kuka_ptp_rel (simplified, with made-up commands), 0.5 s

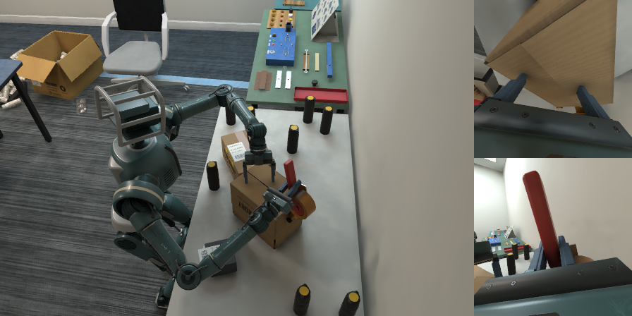R joints 53 43 -44 96 -57 12 -70, 619 -115 377, 65 73 23, 69 -69 24, 23. L joints 98 29 -89 93 -73 66 156, 488 -5 252, 5 -50 -86, 100 7 2, 100. Torso joints 352. Base. Camera 489 -1030 1496, -6 68 -73, 100 5 -4

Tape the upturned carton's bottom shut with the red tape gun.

R: PTP_REL {A1 10.20, A2 3.25, A3 -8.13, A4 0.81, A5 -1.21, A6 -2.85, A7 7.82}
R: GRIP(0.2)
L: PTP_REL {A1 -0.01, A2 -0.03, A3 0.00, A4 -0.05, A5 0.01, A6 0.01, A7 -0.03}
L: GRIP(99.9)
